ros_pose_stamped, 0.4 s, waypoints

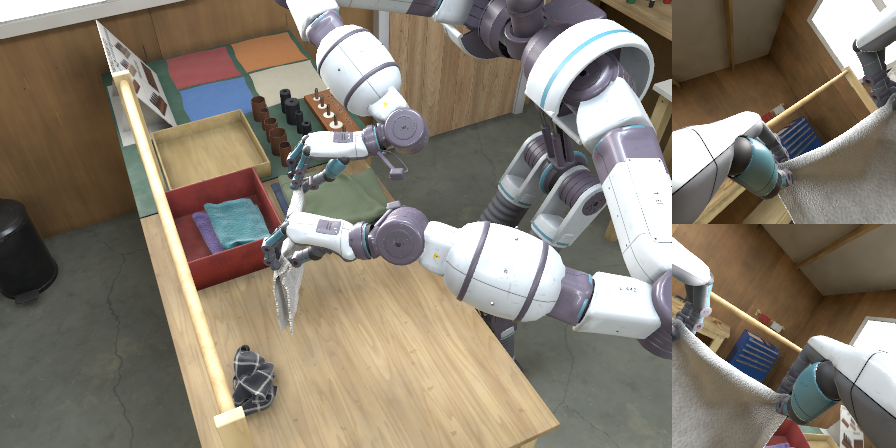R 638 65 389, 55 -20 -81, 75 -31 59, 0, tips 19 44 153, 26 64 155, 5 61 154. L 733 258 386, 51 -28 -82, -71 41 -58, 0, tips 23 -49 152, 30 -70 154, 6 -67 153. Base. Camera 868 1005 1221, -22 -67 -71, -94 35 -4
right_pose: {position: {x: 0.6383, y: 0.0650, z: 0.3893}, orientation: {x: 0.790, y: 0.530, z: 0.182, w: 0.250}}
right_gripper: {position: 0.0000}
right_thumb: {thumb_x: 0.0187, thumb_y: 0.0441, thumb_z: 0.1534}
right_index: {index_x: 0.0257, index_y: 0.0645, index_z: 0.1551}
right_middle: {middle_x: 0.0051, middle_y: 0.0610, middle_z: 0.1542}
left_pose: {position: {x: 0.7334, y: 0.2575, z: 0.3863}, orientation: {x: -0.479, y: 0.824, z: -0.260, w: 0.156}}
left_gripper: {position: 0.0000}
left_thumb: {thumb_x: 0.0235, thumb_y: -0.0486, thumb_z: 0.1524}
left_index: {index_x: 0.0299, index_y: -0.0705, index_z: 0.1543}
left_middle: {middle_x: 0.0063, middle_y: -0.0669, middle_z: 0.1529}
base: {forward: 0.0000, left: 0.0000, turn_left: 0.000}

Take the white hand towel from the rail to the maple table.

right_pose: {position: {x: 0.6288, y: 0.0274, z: 0.3267}, orientation: {x: 0.828, y: 0.487, z: 0.147, w: 0.237}}
right_thumb: {thumb_x: 0.0243, thumb_y: 0.0715, thumb_z: 0.1431}
right_index: {index_x: 0.0288, index_y: 0.0435, index_z: 0.1471}
right_middle: {middle_x: 0.0071, middle_y: 0.0520, middle_z: 0.1502}
left_pose: {position: {x: 0.7456, y: 0.2065, z: 0.3238}, orientation: {x: -0.431, y: 0.859, z: -0.247, w: 0.122}}
left_gripper: {position: 0.0005}
left_thumb: {thumb_x: 0.0244, thumb_y: -0.0716, thumb_z: 0.1432}
left_index: {index_x: 0.0289, index_y: -0.0549, index_z: 0.1481}
left_middle: {middle_x: 0.0066, middle_y: -0.0619, middle_z: 0.1510}
base: {forward: -0.0001, left: 0.0000, turn_left: 0.000}
